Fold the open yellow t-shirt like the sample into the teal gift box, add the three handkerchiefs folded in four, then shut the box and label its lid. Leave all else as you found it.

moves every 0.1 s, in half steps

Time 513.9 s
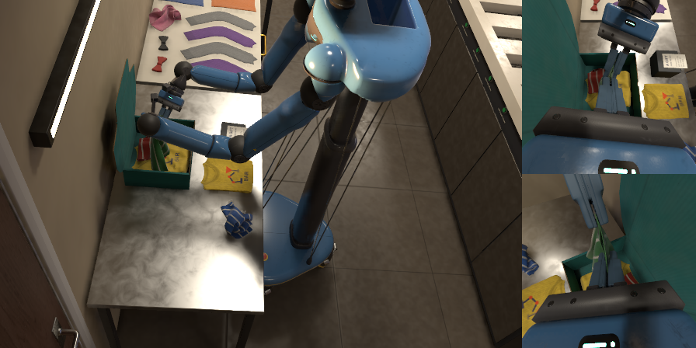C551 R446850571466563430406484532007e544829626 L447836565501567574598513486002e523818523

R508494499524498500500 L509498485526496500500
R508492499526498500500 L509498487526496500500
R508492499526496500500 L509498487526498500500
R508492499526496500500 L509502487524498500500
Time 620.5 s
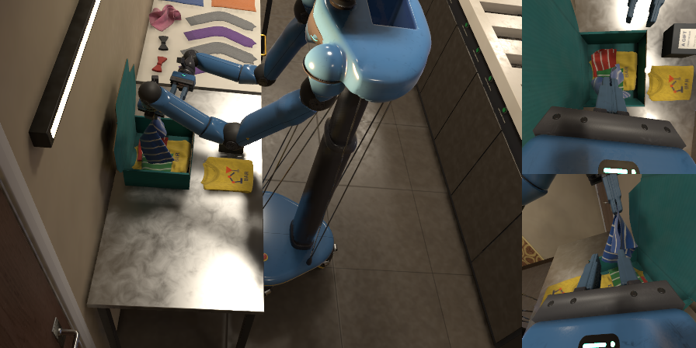C551 R458845601479518404402500522032e548830638 L443836571498590543598511481002e517813533

hold
hold
hold
hold
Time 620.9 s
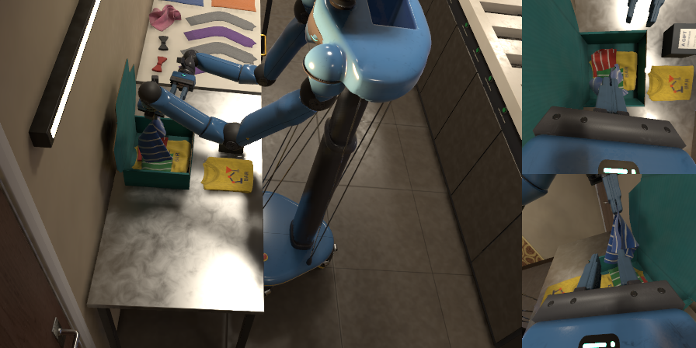C551 R458845601479518404402500522032e548830638 L443836571498590543598511481002e517813533

hold
hold
hold
hold
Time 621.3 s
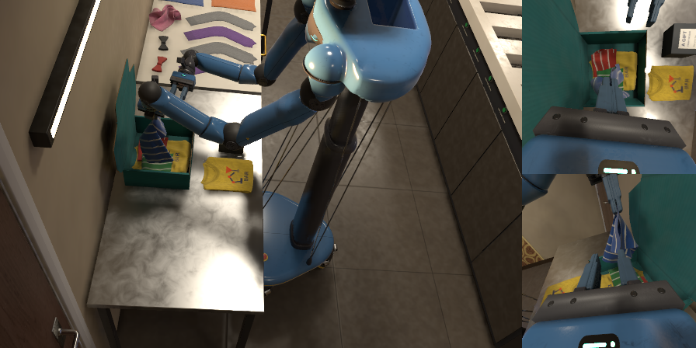C551 R458845601479518404402500522032e548830638 L443836571498590543598511481002e517813533

hold
hold
hold
hold
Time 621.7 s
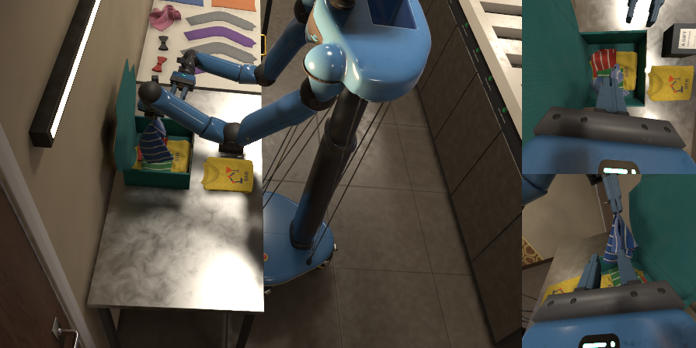C551 R458845601479518404402500522032e548830638 L443836571498590543598511481002e517813533

hold
hold
hold
hold
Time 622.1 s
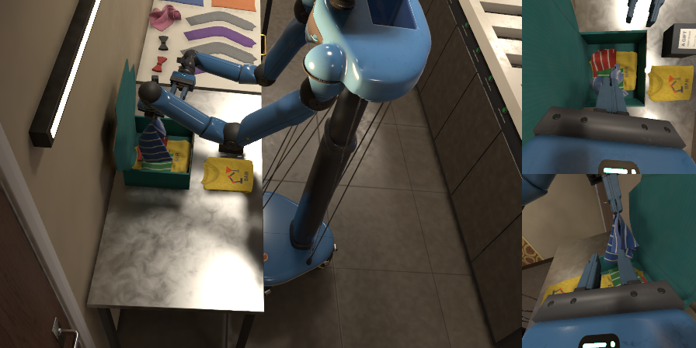C551 R458845601479518404402500522032e548830638 L443836571498590543598511481002e517813533

hold
hold
hold
hold
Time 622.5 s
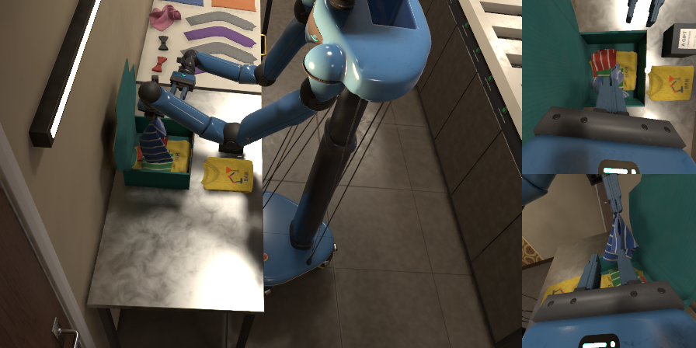C551 R458845601479518404402500522032e548830638 L443836571498590543598511481002e517813533

hold
hold
hold
hold
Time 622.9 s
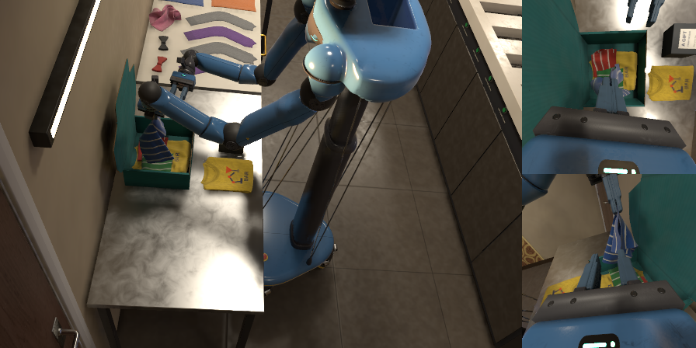C551 R458845601479518404402500522032e548830638 L443836571498590543598511481002e517813533

hold
hold
hold
hold
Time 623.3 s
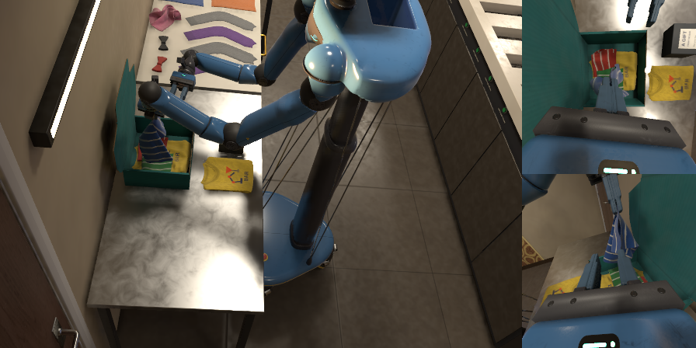C551 R458845601479518404402500522032e548830638 L443836571498590543598511481002e517813533

hold
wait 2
R494496496502500500504
R489494491
R483494485504500500500
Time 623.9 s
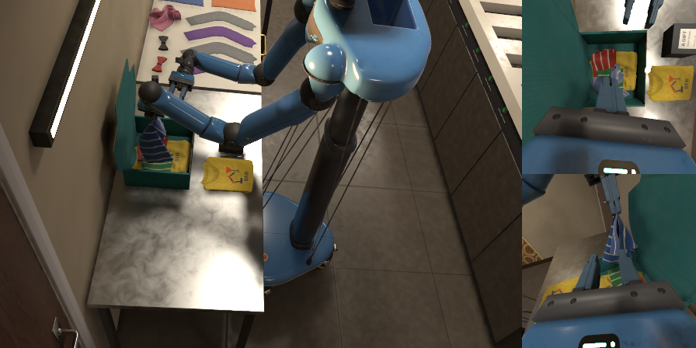C551 R456845600479519404402500522036e547830637 L443836571498590543598511481002e517813533

R480494478506500499500
R478492476508500499500
R478496476508500499500
R480498476508500499500
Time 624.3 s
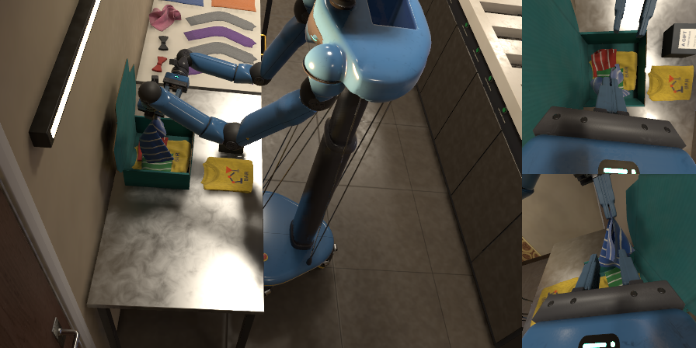C551 R452844594479525405402500522036e543828636 L443836571498590543598511481002e517813533

R484500477506500499500
R486502473506500499500
R484504473506500499500
R486504473
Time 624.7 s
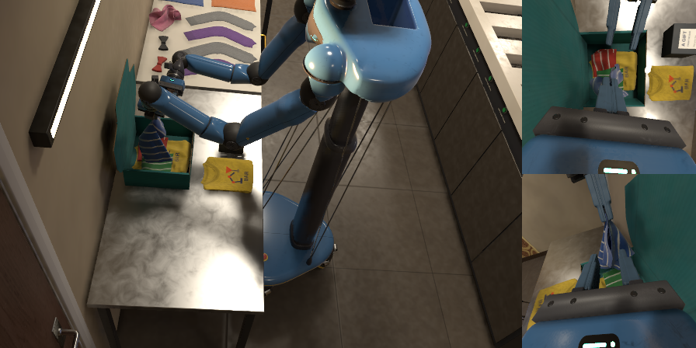C551 R448844588480529406402500521036e540827635 L443836571498590543598511481002e517813533

R486508471504500500500
R491510469
R492508471502500498500
R492508471
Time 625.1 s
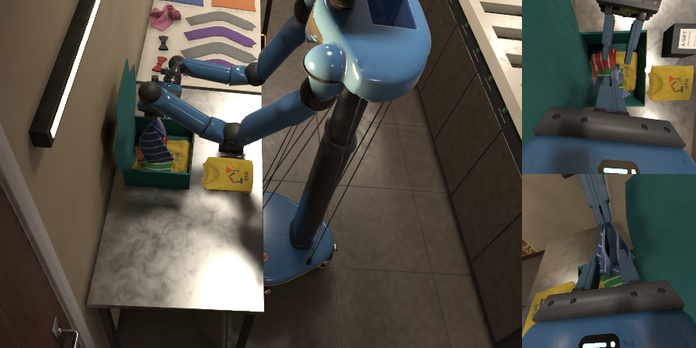C551 R446846582480531407402500521036e538826633 L443836571498590543598511481002e517813533

R492510471
R495510469
R495510469
R495510469
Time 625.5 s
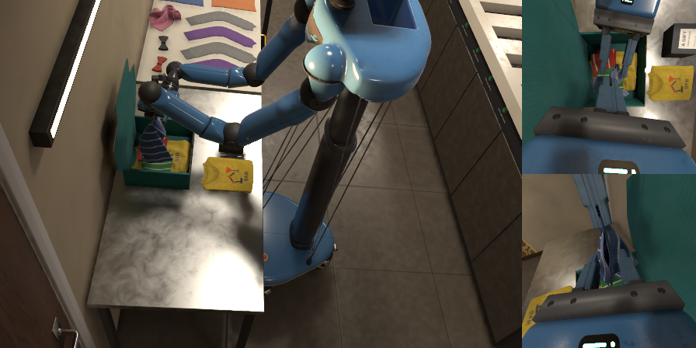C551 R444849575480531407402500521036e536825630 L443836571498590543598511481002e517813533

R494510471
R496506478
R497504484
R499502492
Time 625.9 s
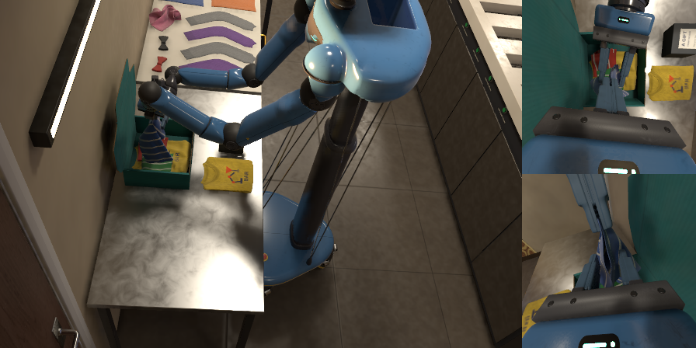C551 R443850570480531407402500521036e535825629 L443836571498590543598511481002e517813533

hold
hold
hold
hold
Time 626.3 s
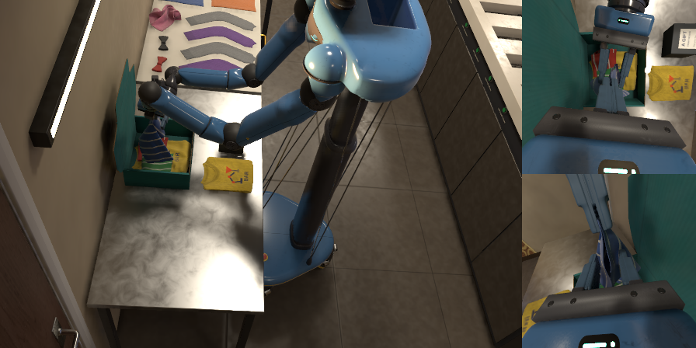C551 R443850570480531407402500521036e535825629 L443836571498590543598511481002e517813533

hold
hold
R500500500500500500492
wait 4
R500498500500500500492
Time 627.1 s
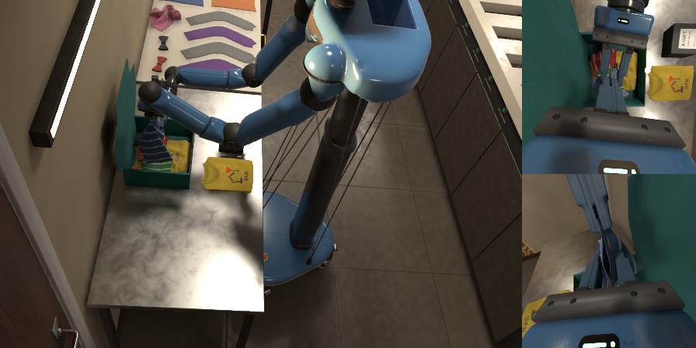C551 R443850570480531407402500521028e535825629 L443836571498590543598511481002e517813533

hold
R502498500500500502492
R502500500
R500500500500500500495
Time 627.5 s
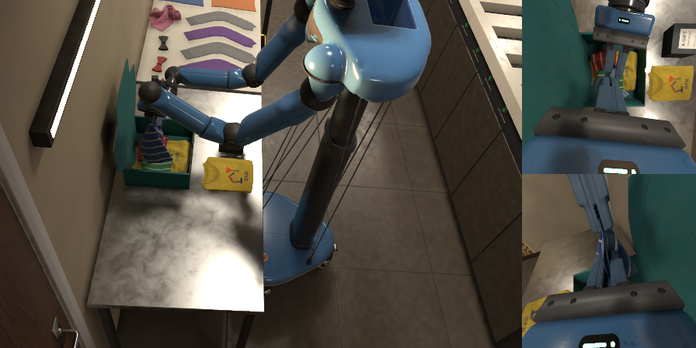C551 R443850570480531407402500521012e535825629 L443836571498590543598511481002e517813533

hold
R500500500500500500497
hold
hold
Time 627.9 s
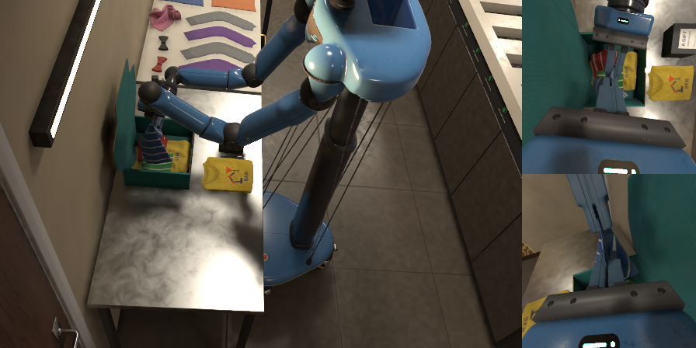C551 R443850570480531407402500521007e535825629 L443836571498590543598511481002e517813533

hold
hold
hold
hold
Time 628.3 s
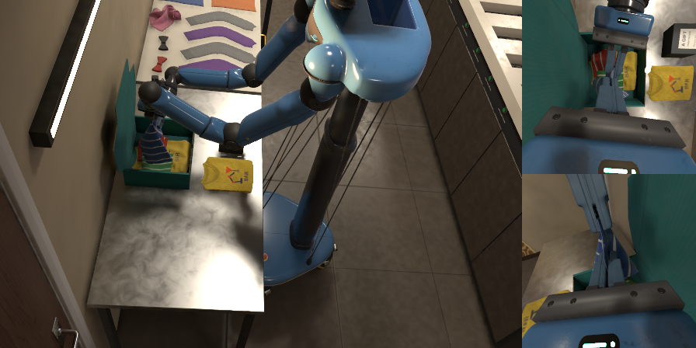C551 R443850570480531407402500521007e535825629 L443836571498590543598511481002e517813533

hold
hold
hold
hold
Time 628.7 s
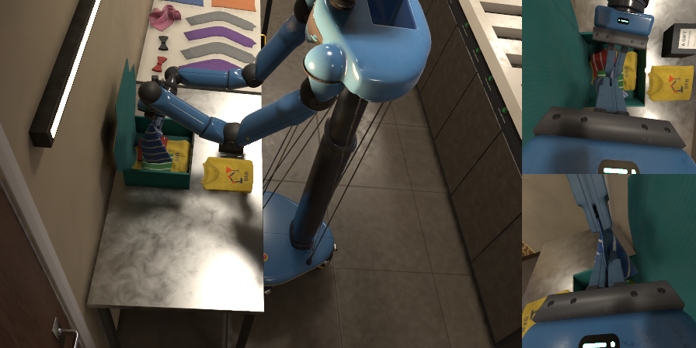C551 R443850570480531407402500521007e535825629 L443836571498590543598511481002e517813533

hold
hold
hold
hold
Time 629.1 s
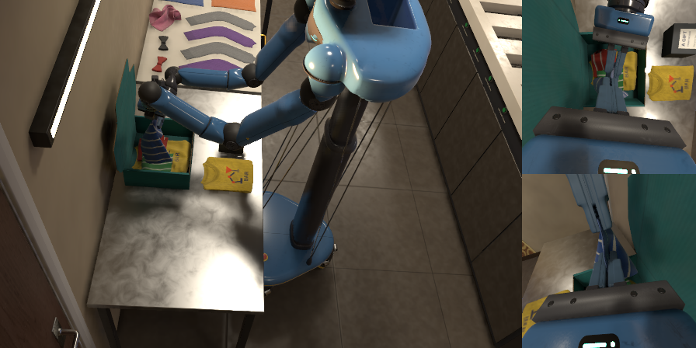C551 R443850570480531407402500521007e535825629 L443836571498590543598511481002e517813533

hold
hold
hold
hold
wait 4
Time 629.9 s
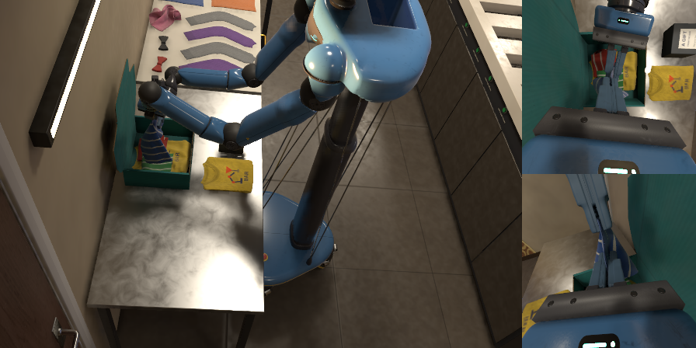C551 R443850570480531407402500521007e535825629 L443836571498590543598511481002e517813533

hold
hold
hold
hold
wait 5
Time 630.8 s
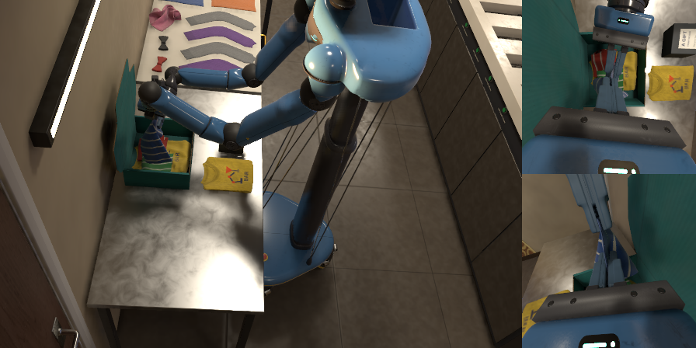C551 R443850570480531407402500521007e535825629 L443836571498590543598511481002e517813533

hold
hold
hold
hold
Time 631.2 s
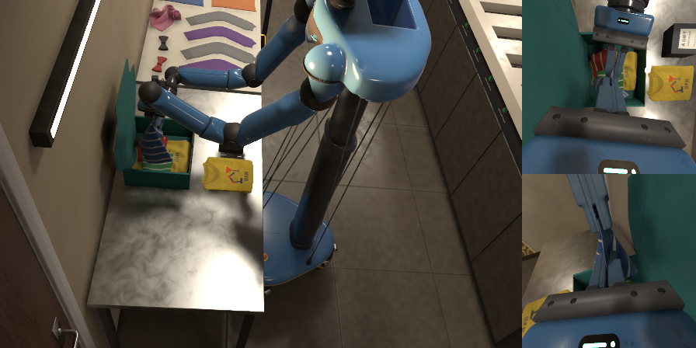C551 R443850570480531407402500521007e535825629 L443836571498590543598511481002e517813533

hold
hold
hold
hold
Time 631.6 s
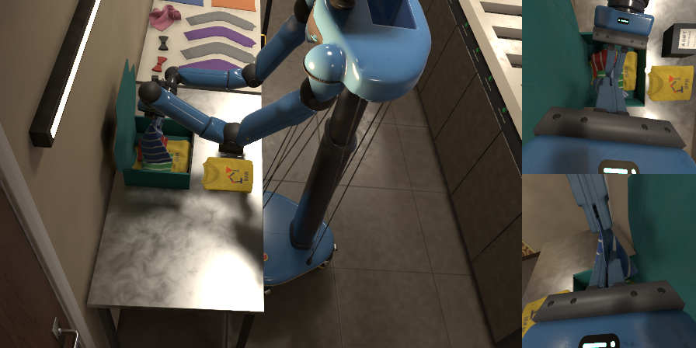C551 R443850570480531407402500521007e535825629 L443836571498590543598511481002e517813533

hold
hold
hold
hold
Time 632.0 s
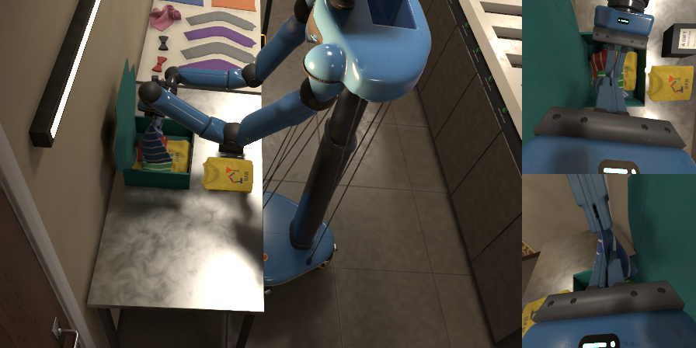C551 R443850570480531407402500521007e535825629 L443836571498590543598511481002e517813533

hold
hold
hold
hold
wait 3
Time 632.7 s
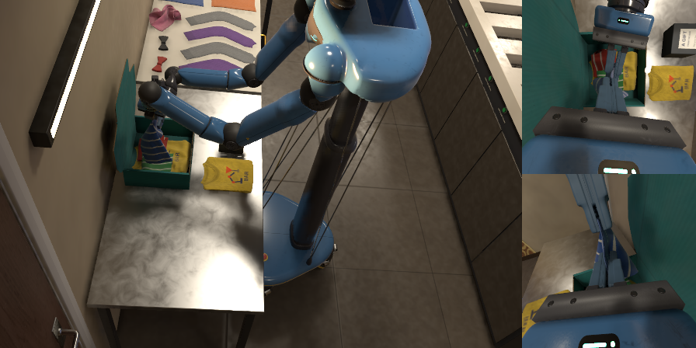C551 R443850570480531407402500521007e535825629 L443836571498590543598511481002e517813533

hold
hold
hold
hold
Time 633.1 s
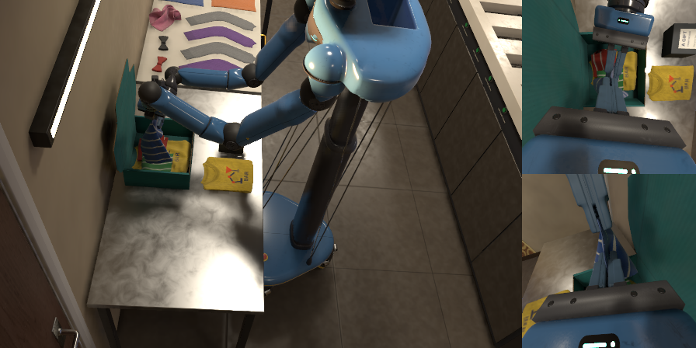C551 R443850570480531407402500521007e535825629 L443836571498590543598511481002e517813533

hold
hold
hold
hold
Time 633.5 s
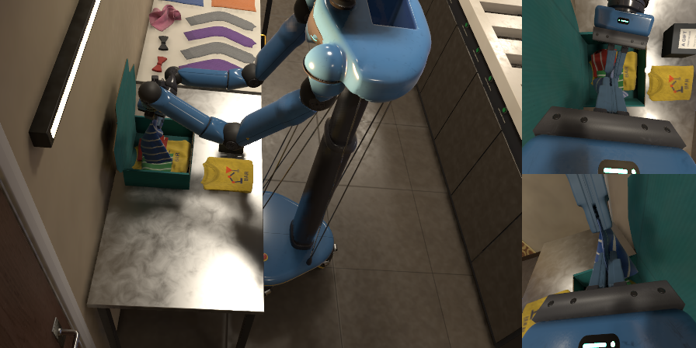C551 R443850570480531407402500521007e535825629 L443836571498590543598511481002e517813533

hold
hold
hold
hold
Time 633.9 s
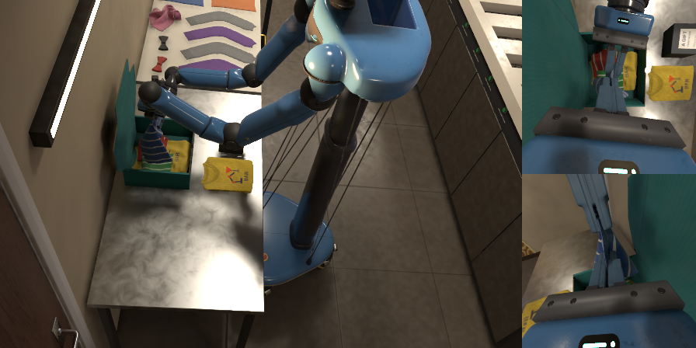C551 R443850570480531407402500521007e535825629 L443836571498590543598511481002e517813533

hold
hold
hold
hold
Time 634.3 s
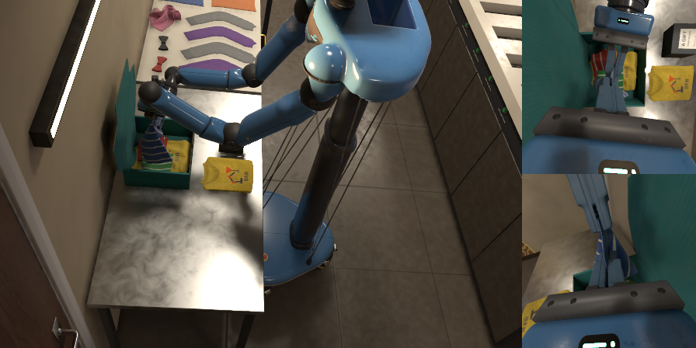C551 R443850570480531407402500521007e535825629 L443836571498590543598511481002e517813533

hold
hold
hold
hold
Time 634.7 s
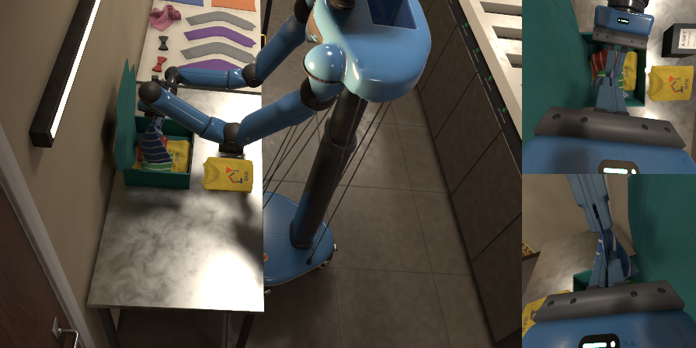C551 R443850570480531407402500521007e535825629 L443836571498590543598511481002e517813533

hold
hold
hold
hold
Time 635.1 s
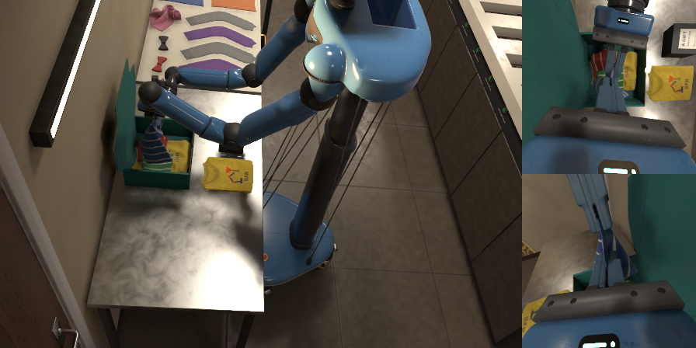C551 R443850570480531407402500521007e535825629 L443836571498590543598511481002e517813533

hold
hold
hold
hold
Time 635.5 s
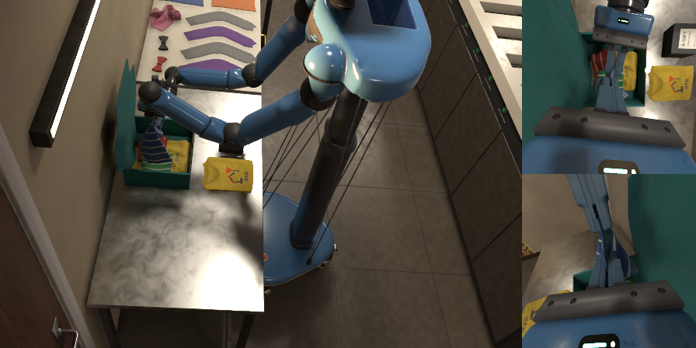C551 R443850570480531407402500521007e535825629 L443836571498590543598511481002e517813533

hold
hold
hold
hold
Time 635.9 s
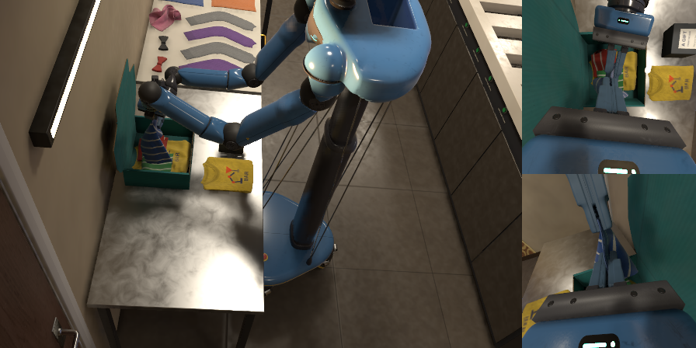C551 R443850570480531407402500521007e535825629 L443836571498590543598511481002e517813533

hold
hold
hold
hold
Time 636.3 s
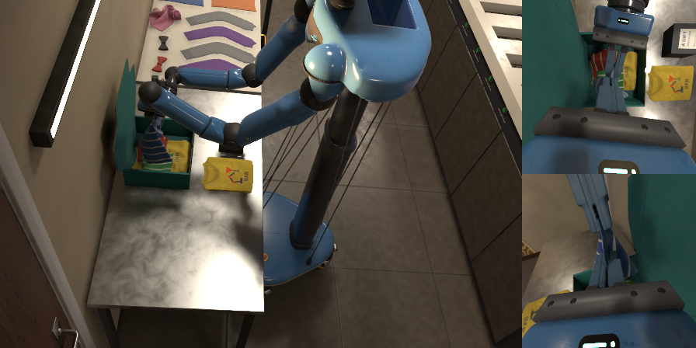C551 R443850570480531407402500521007e535825629 L443836571498590543598511481002e517813533

hold
hold
hold
hold
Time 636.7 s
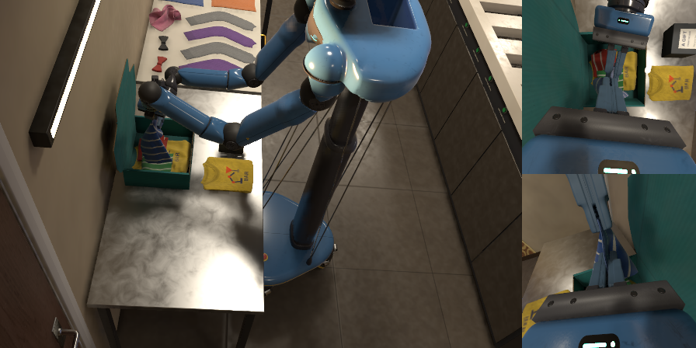C551 R443850570480531407402500521007e535825629 L443836571498590543598511481002e517813533

hold
hold
hold
hold
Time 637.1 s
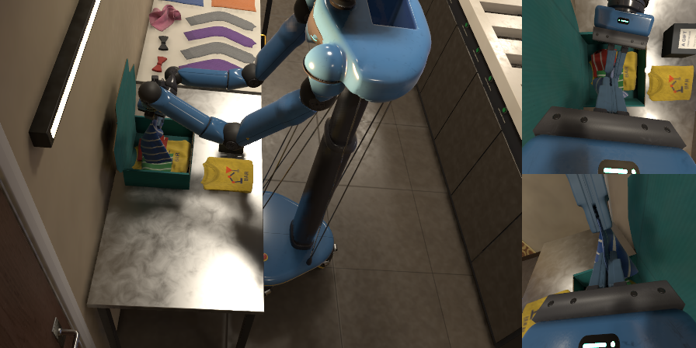C551 R443850570480531407402500521007e535825629 L443836571498590543598511481002e517813533

hold
hold
hold
hold
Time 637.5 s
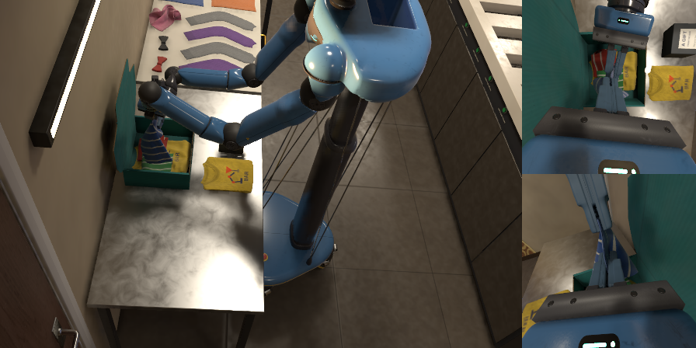C551 R443850570480531407402500521007e535825629 L443836571498590543598511481002e517813533

hold
hold
hold
hold
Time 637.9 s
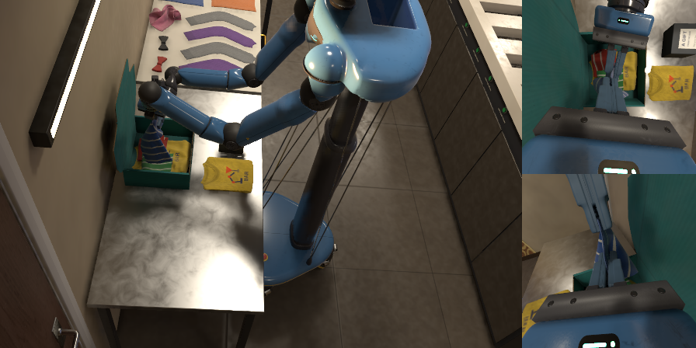C551 R443850570480531407402500521007e535825629 L443836571498590543598511481002e517813533

hold
hold
R502496502506500501500 L502498498506498501500
R504494504514502501500 L504494496514500501500
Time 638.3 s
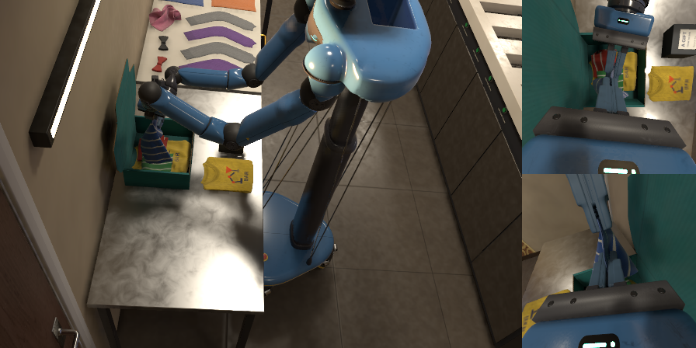C551 R443850571480533408402499521007e535825629 L443836571498590544598511482002e517813533

R508494505522502502500 L508492495522500502500
R510492505528500502500 L510492495528500502500
R509492507530500505500 L511492493530502503500
R507492509530500505500 L509494493530502505500
